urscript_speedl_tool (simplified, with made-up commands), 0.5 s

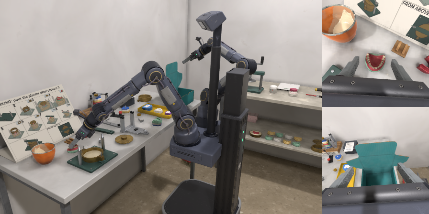R 187 343 1835, -70 57 42, 52 0 86, 110. L -439 626 1171, -66 75 7, 10 0 99, 80. Base. Camera 677, 0 35 94, 100 1 0

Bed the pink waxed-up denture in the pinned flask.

right: speedl(in_tool([0.000, -0.001, 0.000, 0.00, 0.00, 0.00]), a=5)
right: rq_move(0)
left: speedl(in_tool([-0.004, 0.000, 0.057, -0.05, -0.01, 0.05]), a=5)
left: rq_move(70)
set_base([0.000, 0.000, 0.000])
